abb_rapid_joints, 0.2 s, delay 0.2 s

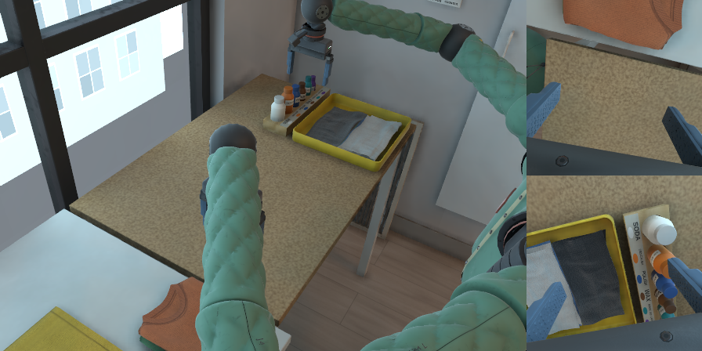R joints 93 52 -77 101 94 -104 139, 782 -302 996, 1 0 -100, 100 0 1, 110. L joints 104 68 -93 124 100 -95 -34, 617 344 952, -1 -1 -100, 100 0 -1, 110. Torso joints 506. Base. Camera 225 941 1661, 38 -69 -62, -85 -52 6
T_ROB_R: MoveAbsJ [92.8,52.1,-77.0,101.0,94.0,-104.0,139.3], vmax, fine, tool0;
T_ROB_R: g_MoveTo 109.6;
T_ROB_L: MoveAbsJ [104.3,68.5,-93.2,123.5,100.0,-95.1,-34.4], vmax, fine, tool0;
T_ROB_L: g_MoveTo 110.0;
Set_torso [506.2];
Set_base [0.0,0.0,0.0];

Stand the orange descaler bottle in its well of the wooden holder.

T_ROB_R: MoveAbsJ [92.9,52.1,-75.9,106.1,95.9,-104.7,144.7], vmax, fine, tool0;
